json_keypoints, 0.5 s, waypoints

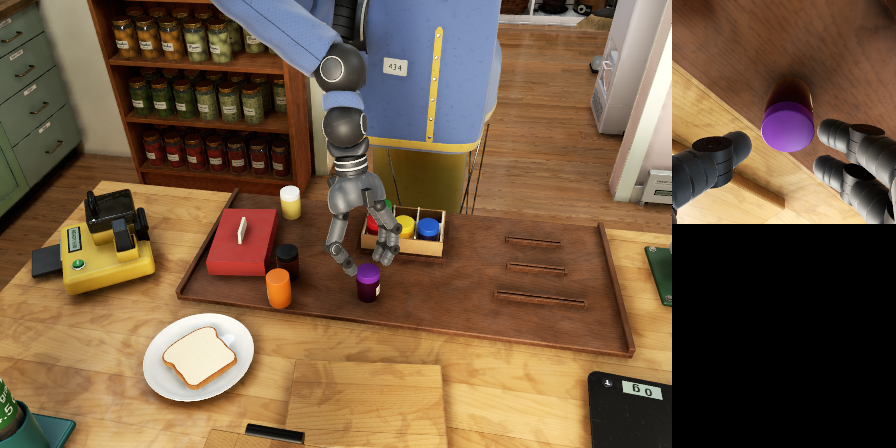R 778 -2 969, 24 20 -95, -71 70 -3, 48, tips 0 -36 176, 15 35 179, -15 34 178. Base. Camera 1587 162 1714, -76 -21 -62, -24 97 -3
{"arm": {"points": [749.2, -25.6, 1083.4, 802.3, -25.8, 970.5, 753.7, 22.0, 968.2], "thumb": [0.0, -36.2, 176.4], "index": [15.2, 34.5, 178.6], "middle": [-15.2, 34.4, 178.0]}, "base": [0.0, 0.0, 0.000]}

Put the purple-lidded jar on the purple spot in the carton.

{"arm": {"points": [748.5, -25.6, 1060.8, 801.5, -25.7, 947.9, 753.1, 22.0, 945.6], "thumb": [0.0, -36.3, 176.4], "index": [15.2, 34.4, 178.6], "middle": [-15.2, 34.5, 178.0]}, "base": [0.0, 0.1, 0.000]}
